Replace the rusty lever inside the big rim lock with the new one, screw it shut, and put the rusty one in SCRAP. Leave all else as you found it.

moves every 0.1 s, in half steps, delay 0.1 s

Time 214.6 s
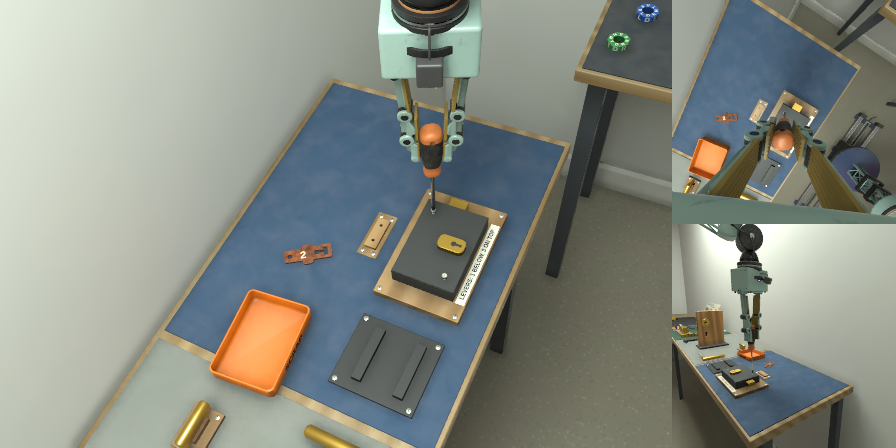C555 R506691417499600500597501476032e588566341

R500504500500586500500
R500504500500586500500
R500504500500586500500
R500504500500586500500
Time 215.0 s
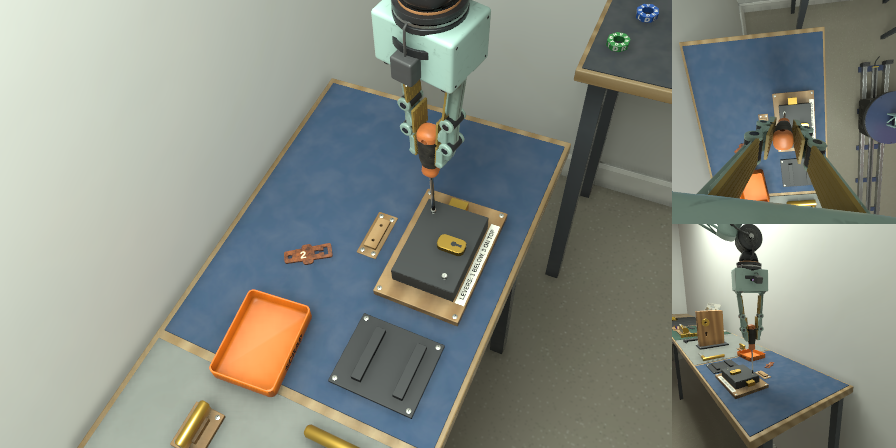C555 R506691417499600501566501424032e588565341

R498504501499586498500
R498504501499588498500
R500504500500586500500
R502504499501586502500
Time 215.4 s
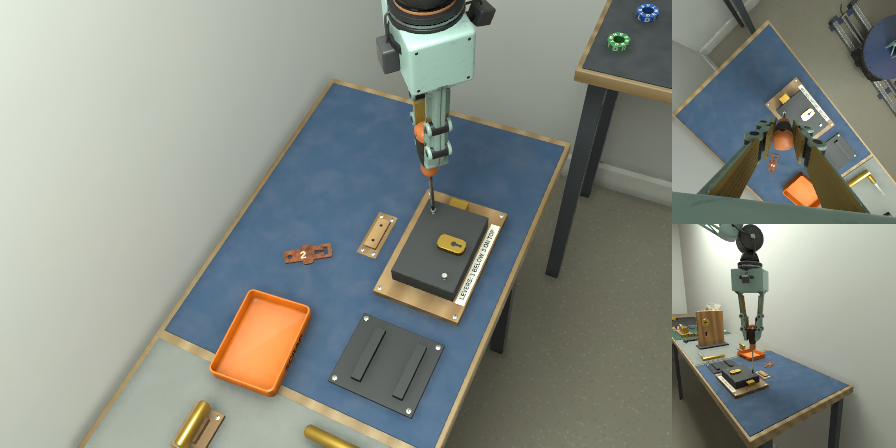C555 R506691417501600501510501400032e587566341

R502504499500586500500
R498504501499586498500
R498504501499586498500
R500504500500586500500
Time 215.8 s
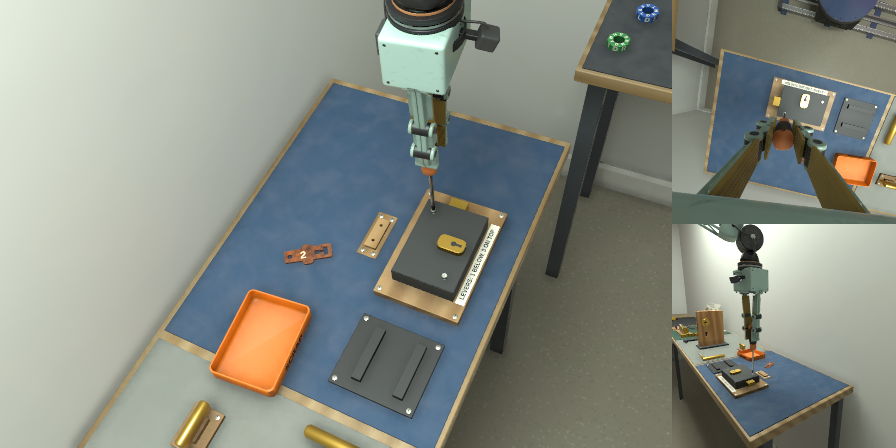C555 R506691417502600501450502413032e586567341

R502504499499586503500
R500504500498586501500
R500504500500586500500
R498504501500586500500
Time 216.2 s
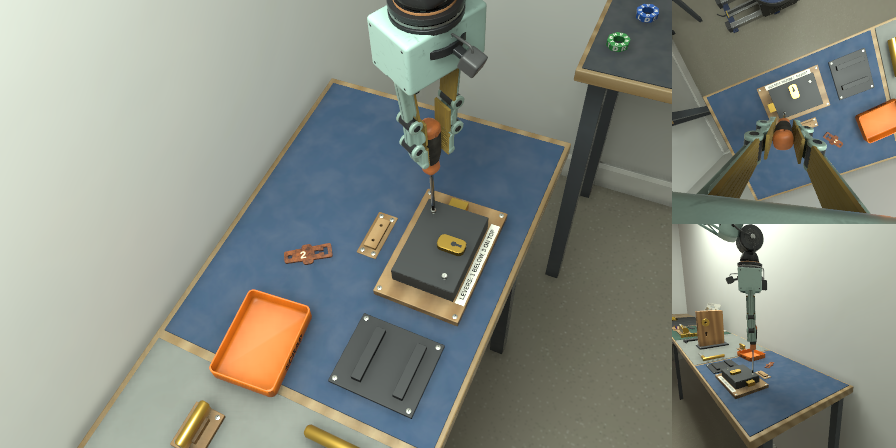C555 R506691417502600500409502458032e586567341

R500504500500584500500
R501504502498586501500
R501504502498586501500
R500504500501586502500
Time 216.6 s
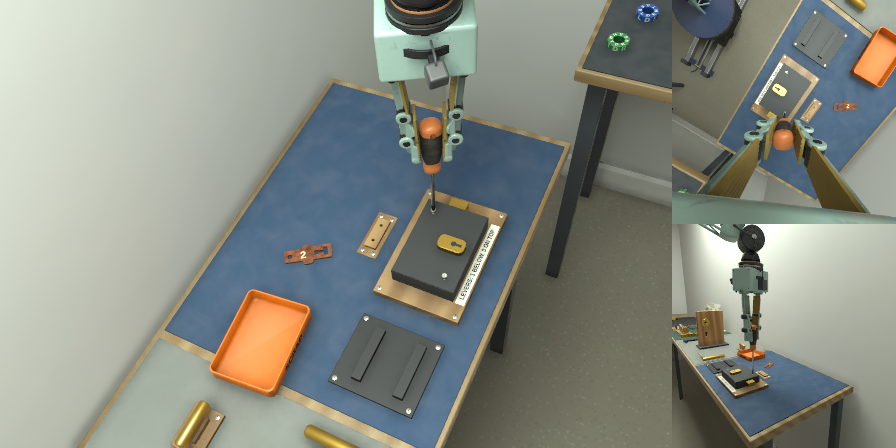C555 R506691417501600499402501518032e587567342

R500504500500584500500
R498504501499584498500
R500504500500586500500
R500504500500586500500
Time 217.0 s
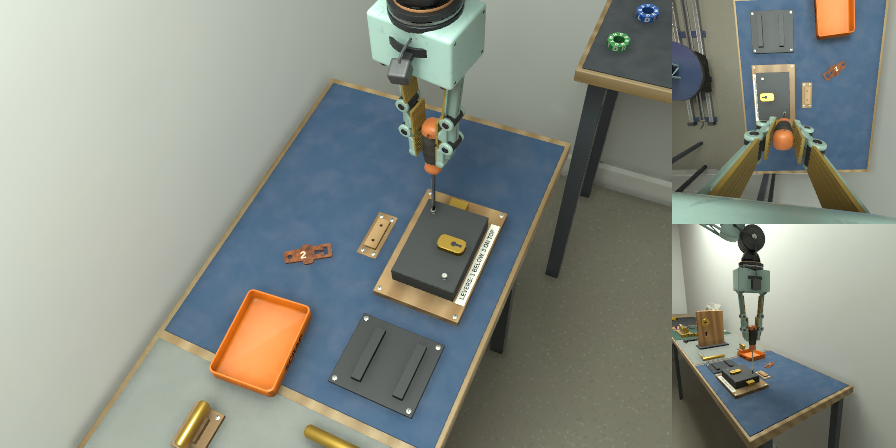C555 R506691417501600499430501571032e587567342

R500504500500586500500
R498504501500584500500
R500504500500584500500
R500504500500584500500
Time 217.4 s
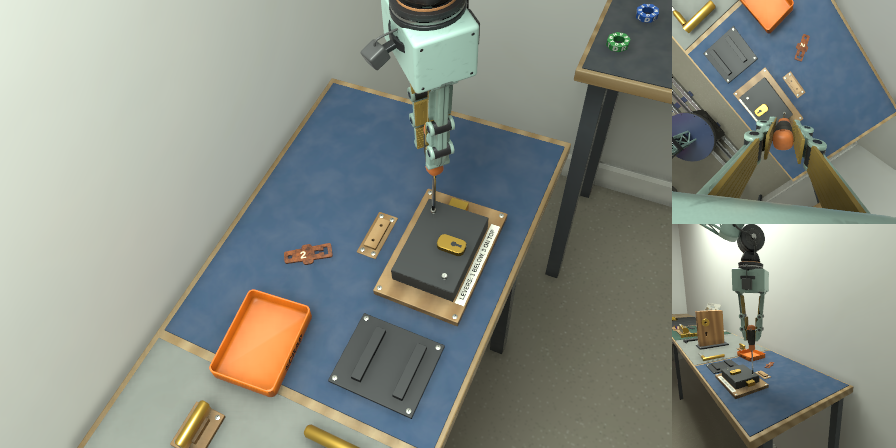C555 R506691417500600499484501599032e587567342

R500504500500586500500
R500504500500586500500
R500504500500580500500
R498504501499550498500
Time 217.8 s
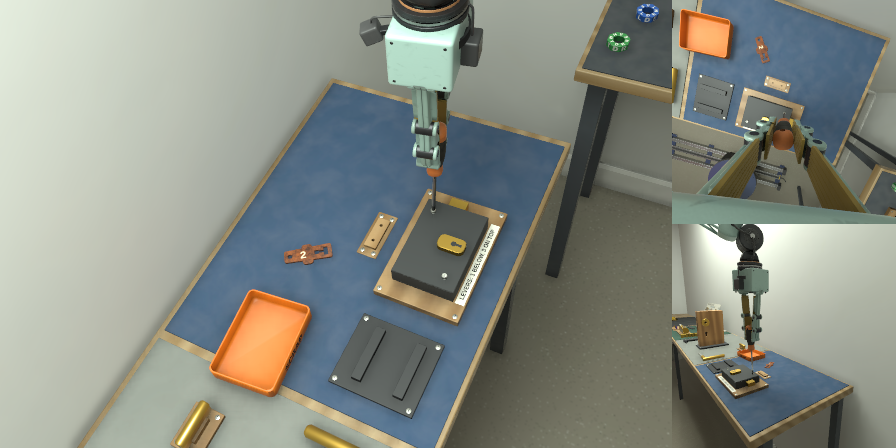C555 R506691417499600499543501590032e588566342

R499504498500520500500
hold
hold
R500496500499482498500
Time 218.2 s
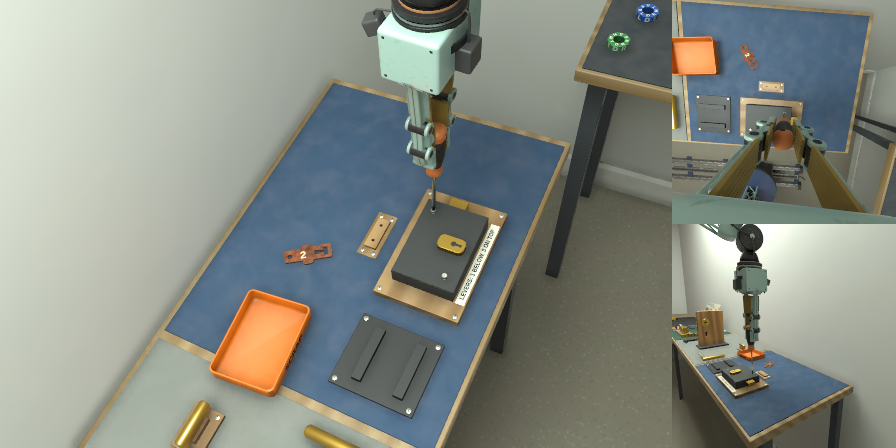C555 R506691417499600500551501586032e588566341

R500488500500464500500
R500488500500442500500
R500492500500424500500
R498500501500414500500
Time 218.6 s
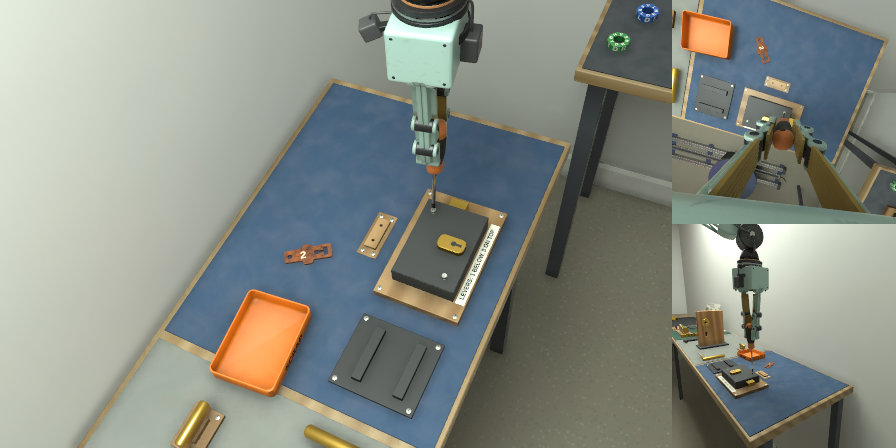C555 R506690417499600499516501599032e588566341

R500500500500412500500
R500498500500414500500
R500500500500414500500
R500500500500414500500
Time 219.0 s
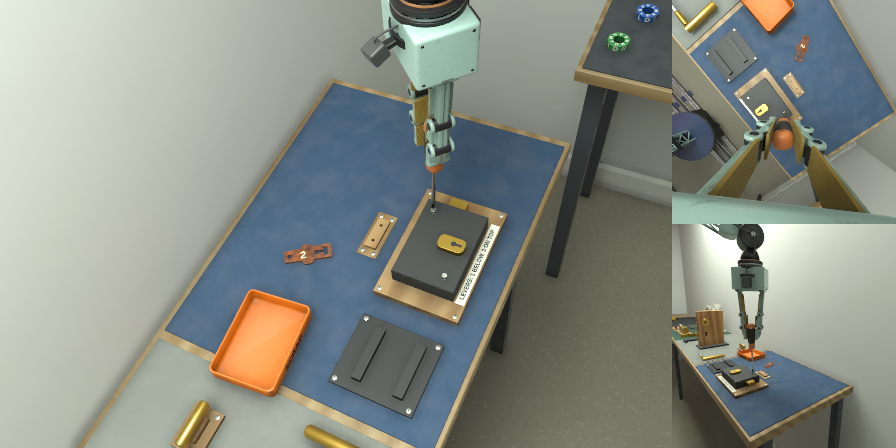C555 R506690417500600499454501589032e587566342

R500498500500414500500
R500498500500414500500
R500500500500414500500
R500500500500414500500
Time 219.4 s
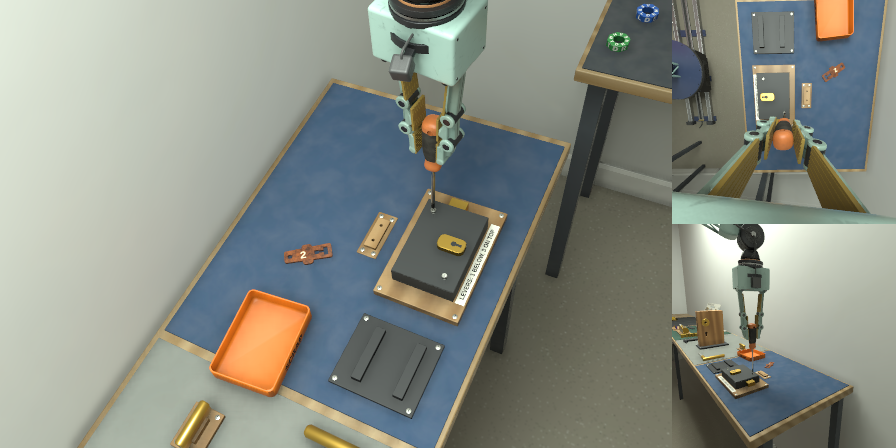C555 R506690417500600499411501545032e587566342

R500500500500414500500
R500500500499414498500
R500500500500414500500
R500500500500412500500
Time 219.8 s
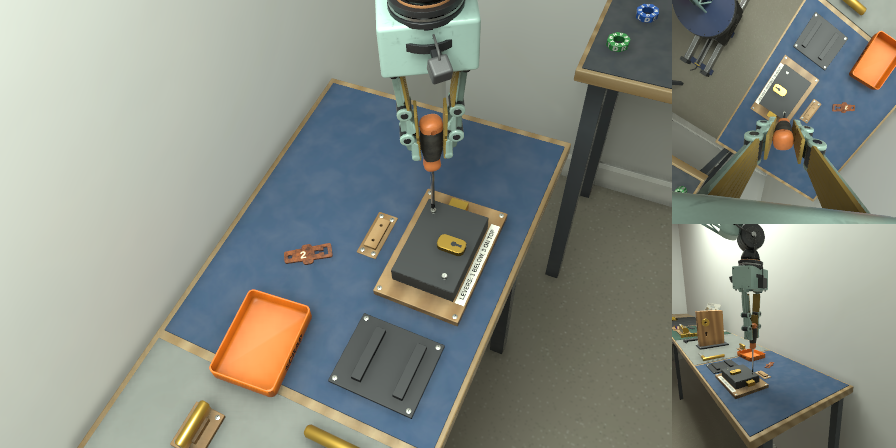C555 R506690417501600499401501485032e587567342

R502500499500412500500
R500500500500414500500
R500500500500414500500
R500498500500414500500
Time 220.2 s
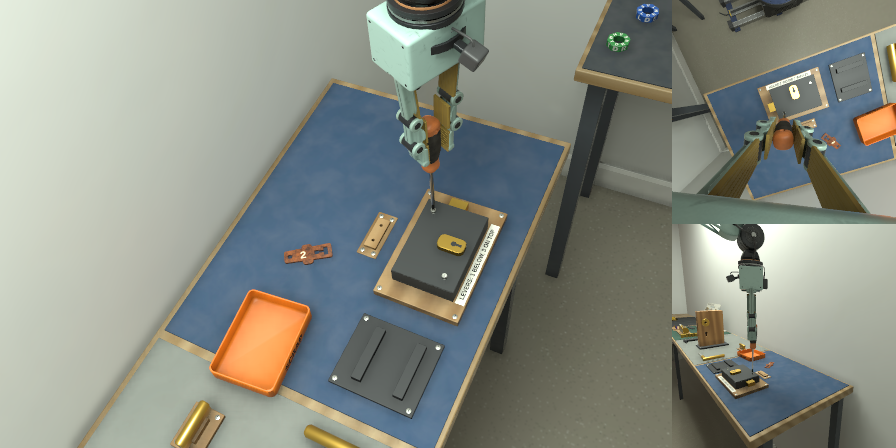C555 R506690417501600500429501429032e587567341

R500500500500414500500
R500500500500414500500
R500500500500414500500
R500498500501414502500
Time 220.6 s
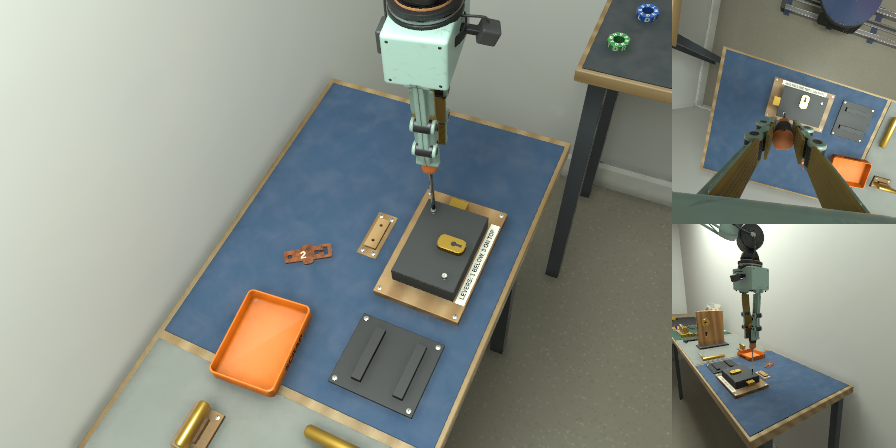C555 R506690417501600500484500401032e587566341

R498500501501416502500
R500498500500418500500
R500500500500418500500
R502500499500418500500
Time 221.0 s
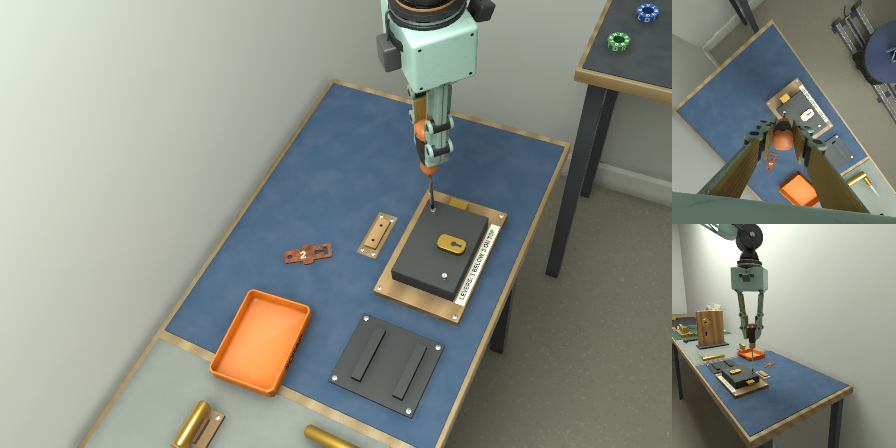C555 R506690417500600501543501410032e587566341

R500500500500418500500
R500500500500418500500
R500500500500418500500
R500504500500438500500
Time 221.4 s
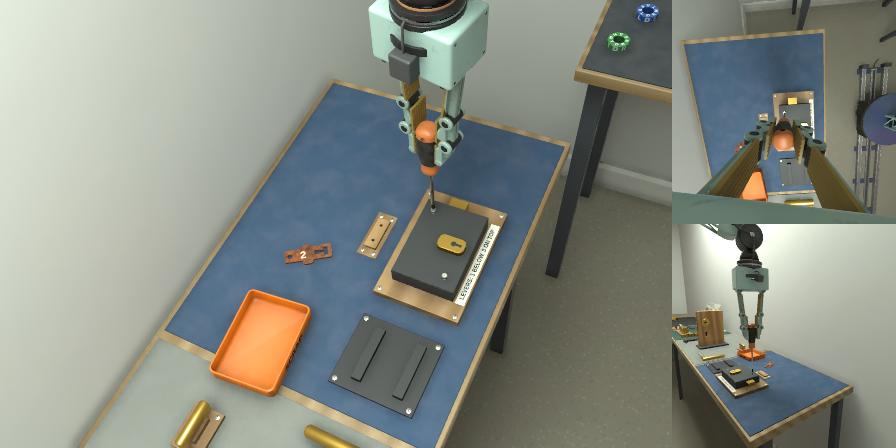C555 R506690417500600501586501449032e588565341

R500510500
R500514500500518500500
R500506500500556500500
R500504500500578500500
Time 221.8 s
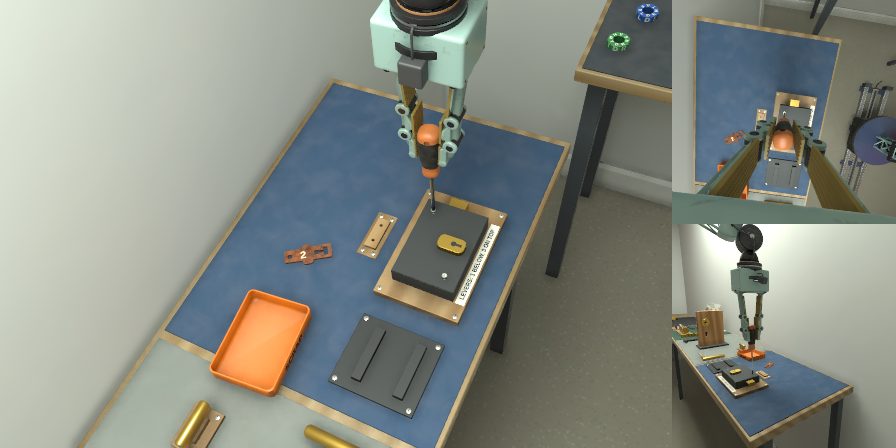C555 R506691417499600501583501445032e587566341

R500504500500586500500
R500504500500586500500
R500504500500586500500
R500504500499586498500
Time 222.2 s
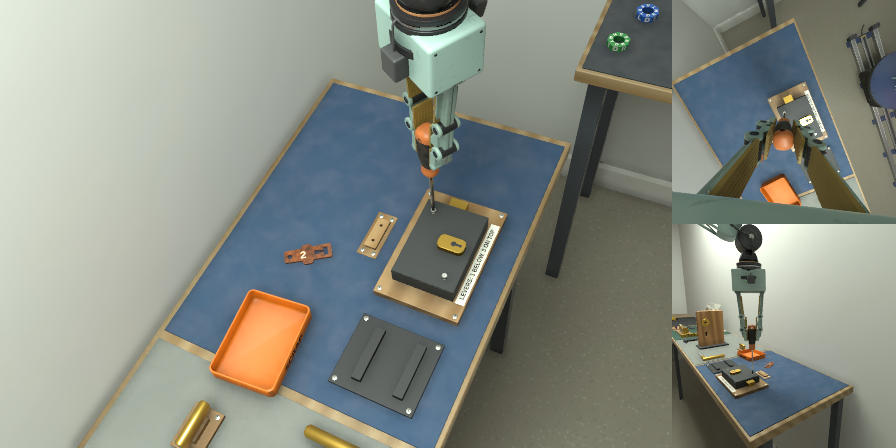C555 R506691417500600501537501407032e587566341

R500504500500586500500
R500504500500586500500
R501504502500586500500
R501504502498586501500
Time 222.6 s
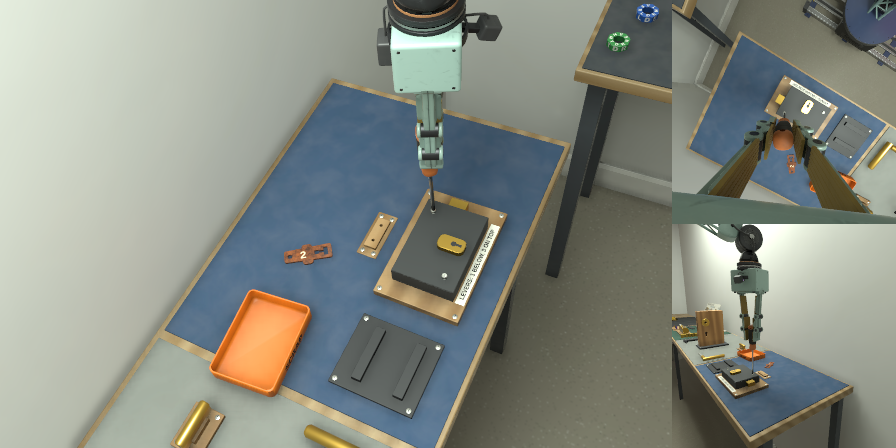C555 R506691417501600501477501403032e587567341

R503504501498586501500
R502504499500586500500
R499504498499586498500
R499504498499586498500
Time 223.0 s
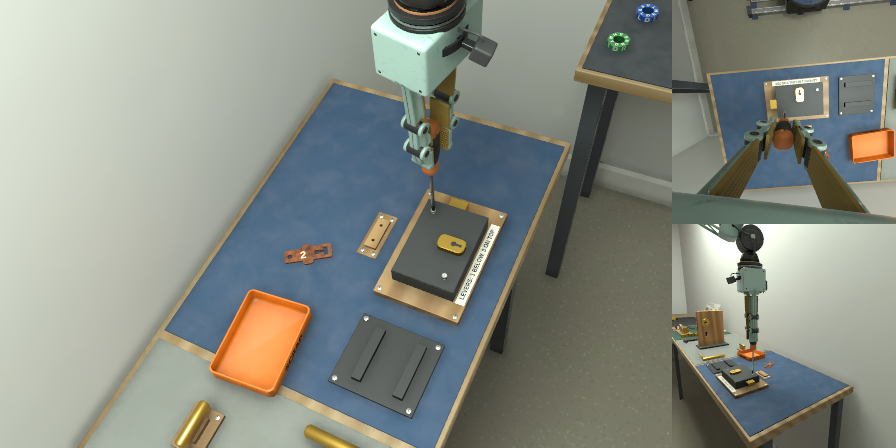C555 R506691417501600501425501434032e587567341

R500504500498586501500
R501504502498586501500
R500504500498586501500
R500504500500586500500
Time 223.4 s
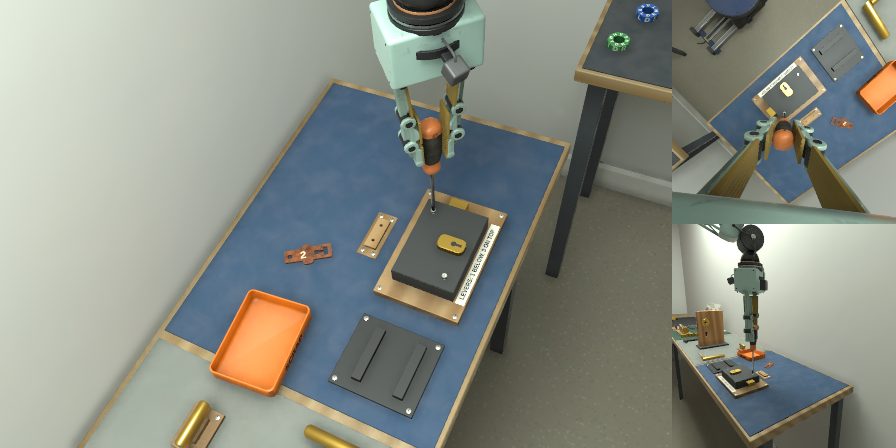C555 R506691417501600500401501489032e587567342

R500504500500586500500
R500504500500586500500
R500504500498586501500
R500504500498586501500
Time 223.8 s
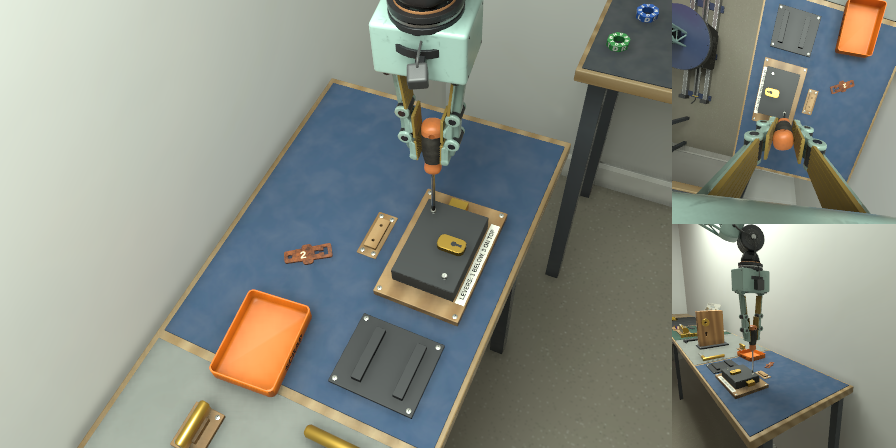C555 R506691417500600500413501549032e587567342

R500504500500586500500
R497504499499586498500
R499504498500586500500
R500504500498586501500
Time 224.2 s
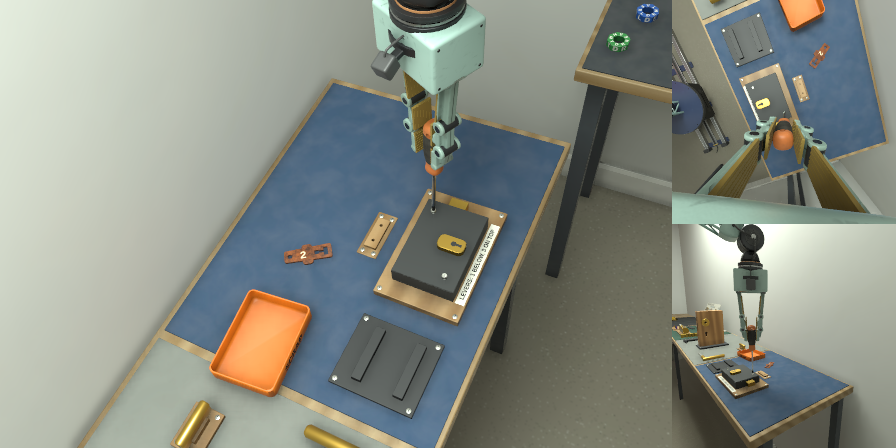C555 R506691417500600499457501590032e587567342

R500504500498586501500
R498504501500586500500
R497504499500586500500
R500504500500586500500
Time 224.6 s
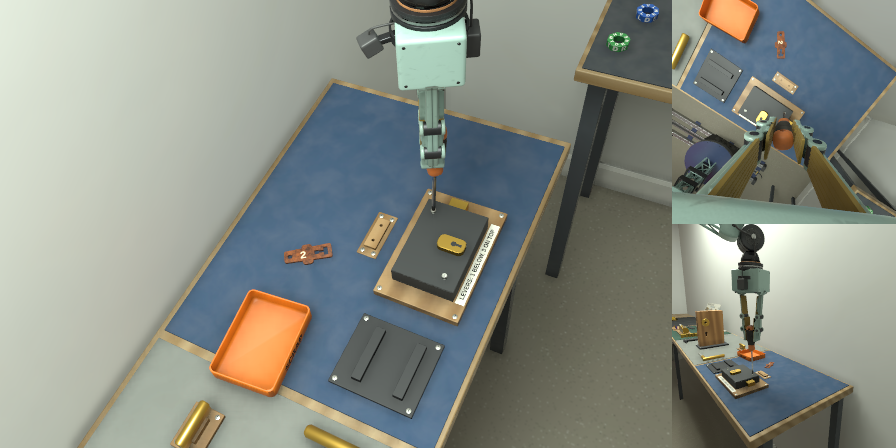C555 R506692417500600499517501599032e587567342

R500504500500578500500
R500504500500548500500
R500504500500518500500
R500504500
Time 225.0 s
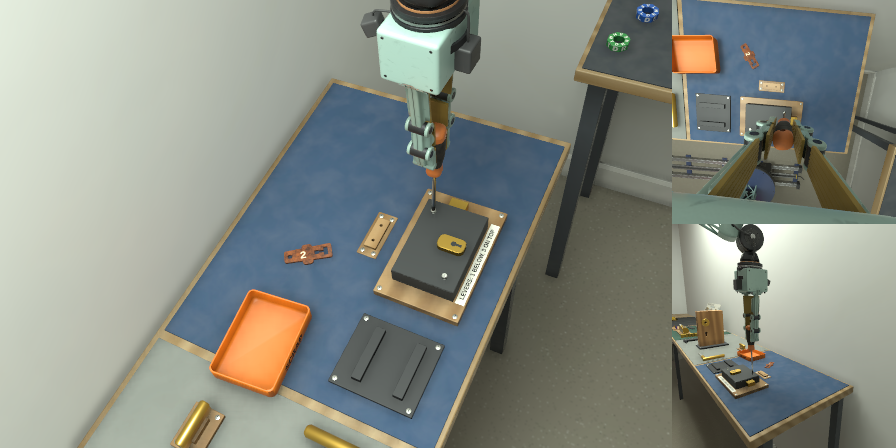C555 R506692417499600499551501586032e587567342

hold
R499502498501496502500
R500494500500482500500
R500488500500464500500
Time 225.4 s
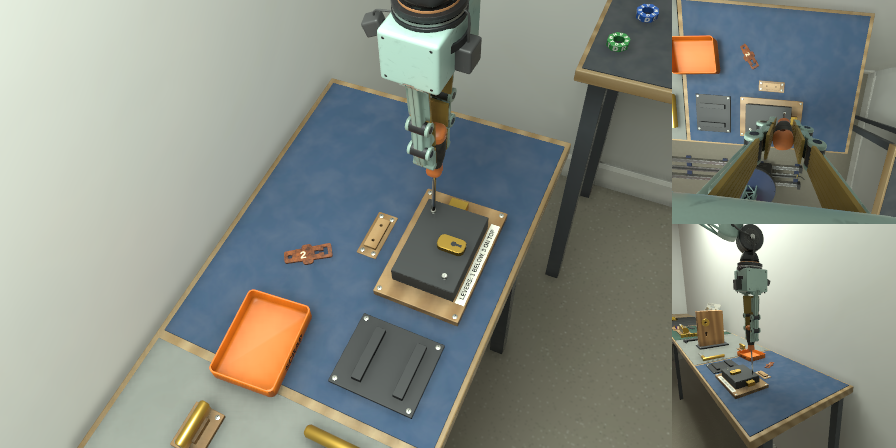C555 R506691417499600500547501588032e588566342

R500488500500444500500
R500494500500426500500
R500500500500416500500
R500500500500414500500
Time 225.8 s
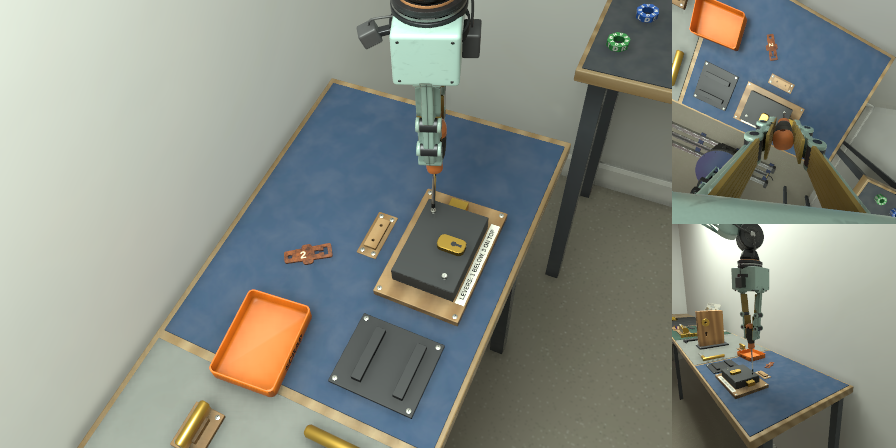C555 R506690417500600499500501600032e588566342

R500498500500414500500
R500500500500414500500
R500500500500414500500
R500500500500414500500
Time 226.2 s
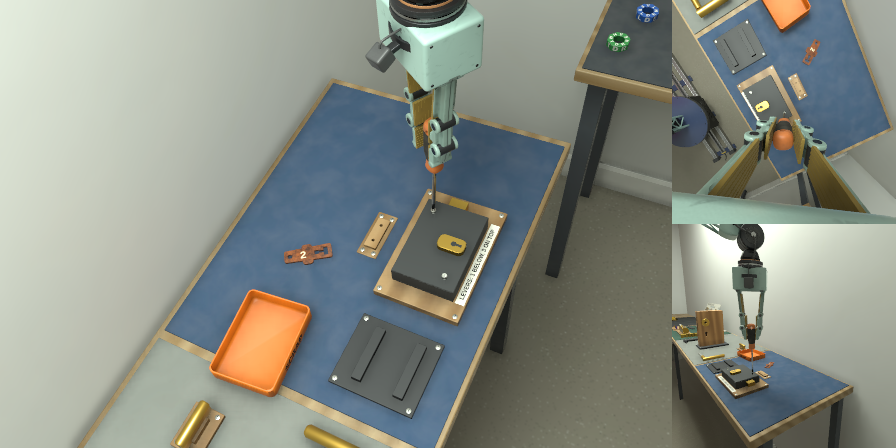C555 R506690417500600499441501581032e587566342

R498498501500414500500
R500500500500414500500
R500500500500414500500
R500500500500412500500
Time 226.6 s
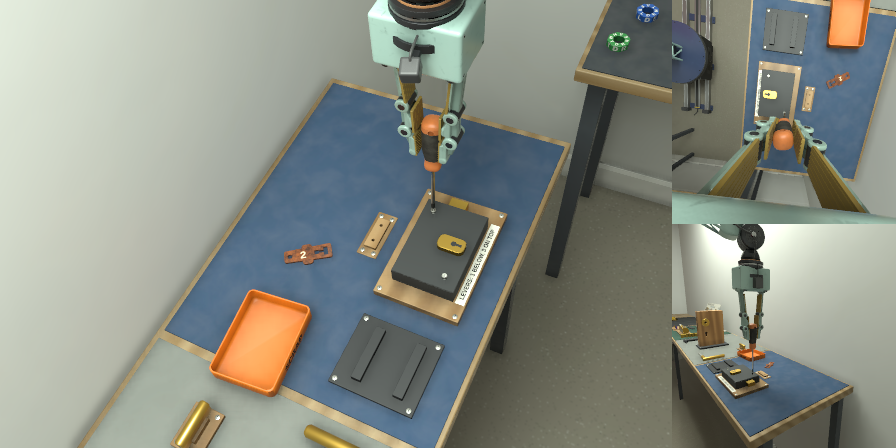C555 R506690417500600499405501531032e587567342

R500500500500412500500
R500500500500414500500
R500500500500414500500
R500500500500414500500
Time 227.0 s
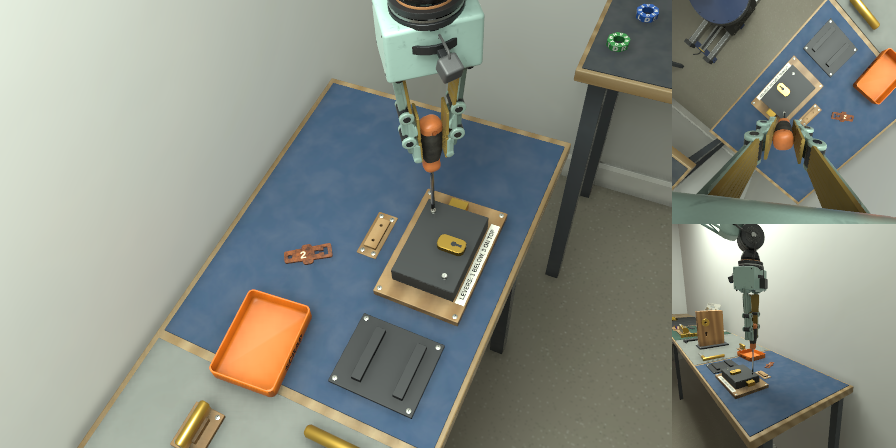C555 R506690417501600500405501470032e587567342

R500500500500412500500
R500500500500412500500
R500498500502414499500
R500498500502414499500
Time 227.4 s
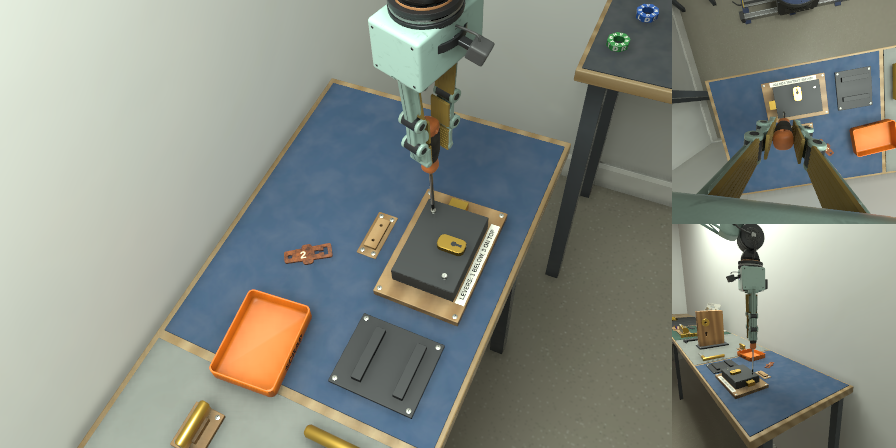C555 R506690417501600500441501419032e587567341

R500498500500414500500
R500500500500412500500
R500500500500412500500
R500500500500414500500
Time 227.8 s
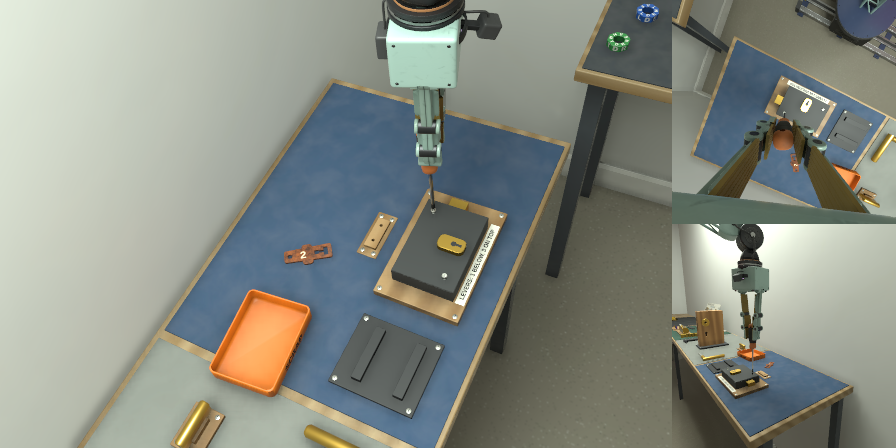C555 R506690417501600501500501400032e587566341

R500500500500416500500
R500500500500416500500
R502500499500418500500
R502500499500418500500
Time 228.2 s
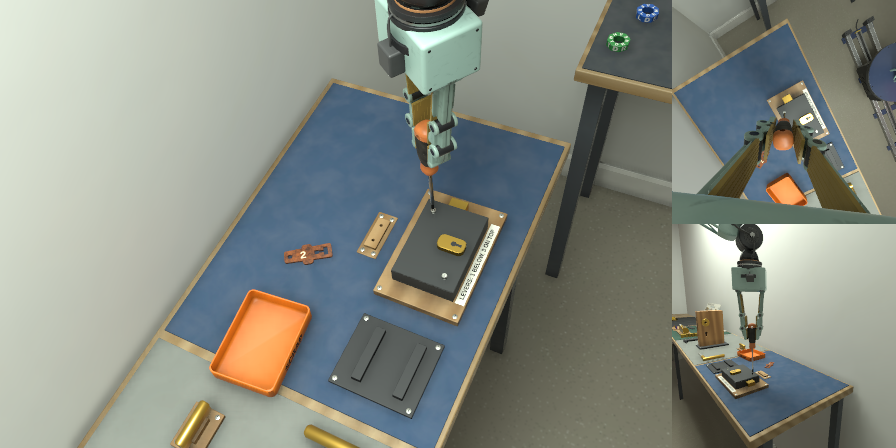C555 R506690417500600501557501418032e587566341

R500500500500418500500
R500498500500418500500
R500504500500442500500
R500512500500478500500
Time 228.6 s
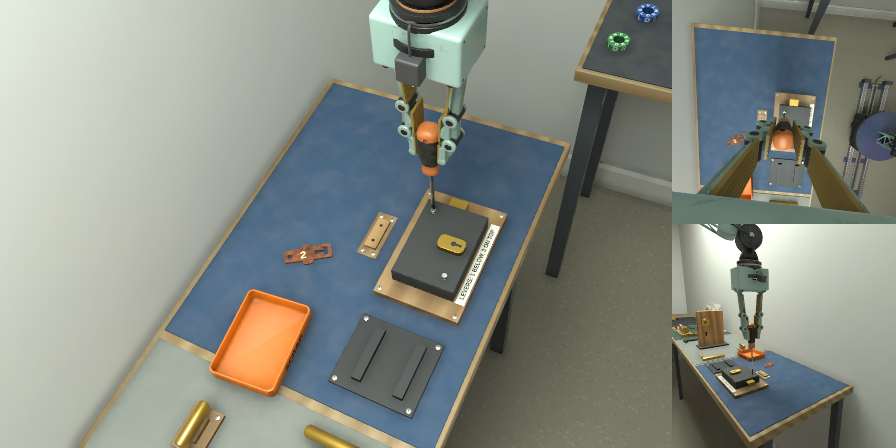C555 R506690417500600501591501459032e588565341

R500514500500522500500
R500506500500558500500
R500504500500580500500
R498504501500586500500
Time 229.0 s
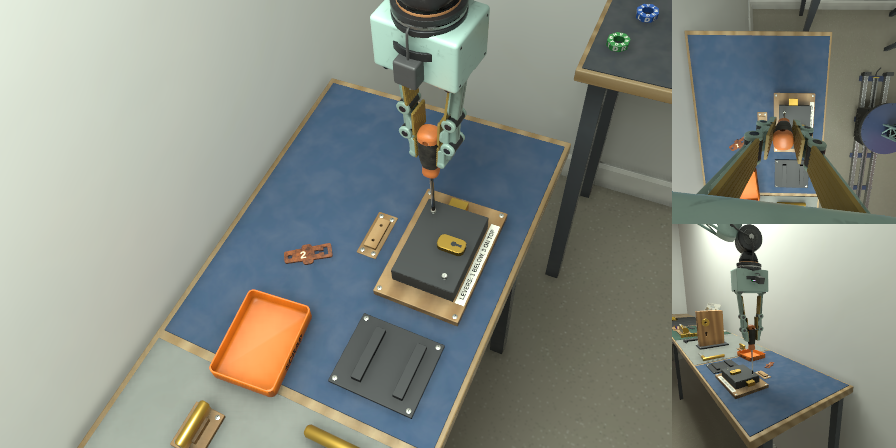C555 R506692417500600501573501432032e587566341

R498504501500586500500
R500504500500586500500
R500504500500586500500
R500504500500588500500
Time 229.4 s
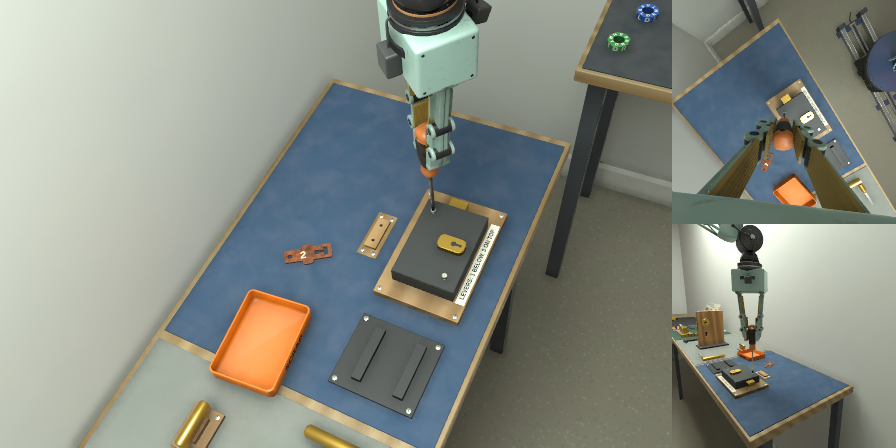C555 R506692417501600501521501402032e587567341

R500504500500586500500
R503504501500586500500
R503504501500586500500
R503504501500588500500
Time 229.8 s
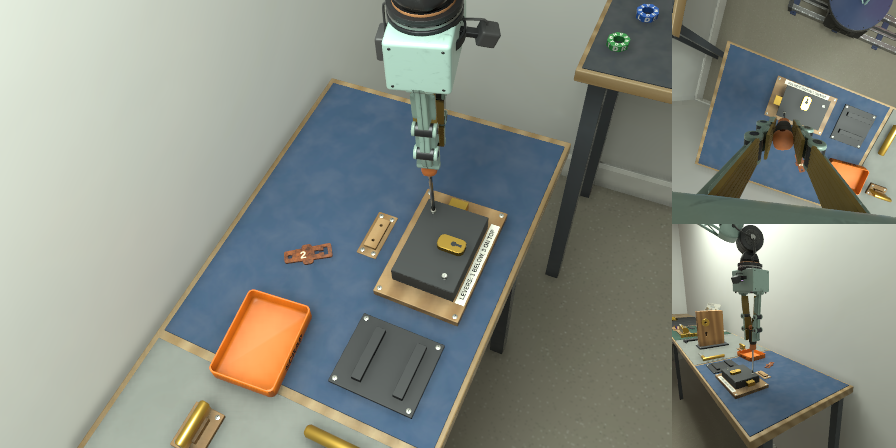C555 R506692417501600501461501408032e587567341

R500504500500586500500
R500504500500586500500
R500504500500586500500
R500504500500588500500
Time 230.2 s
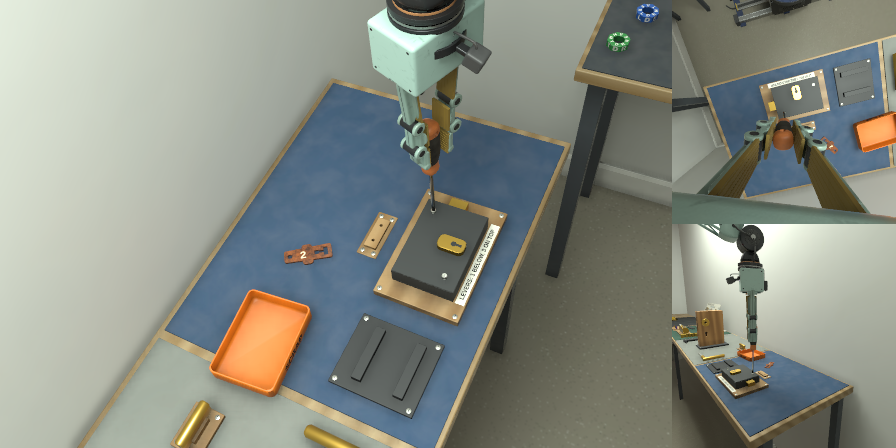C555 R506692417501600500415501448032e586567341

R500504500500586500500
R500504500498586501500
R500504500498586501500
R500504500500588500500
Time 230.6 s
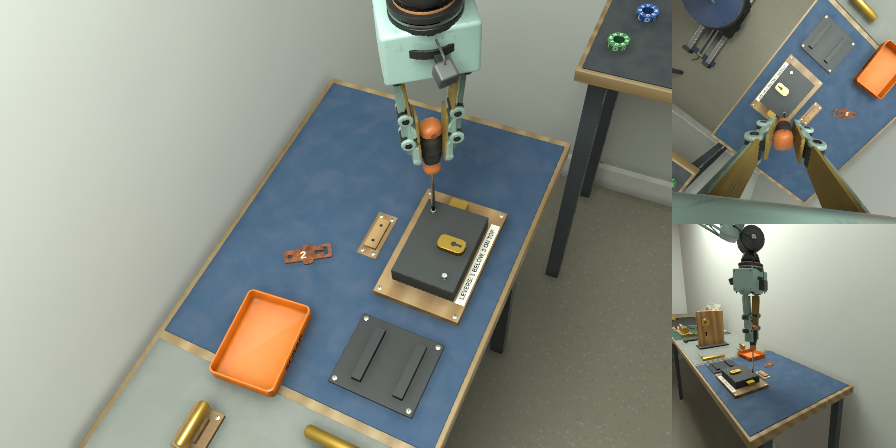C555 R506692417500600500400501506032e587567342

R499504498500586500500
R499504498500586500500
R500504500498586501500
R498504501498586501500
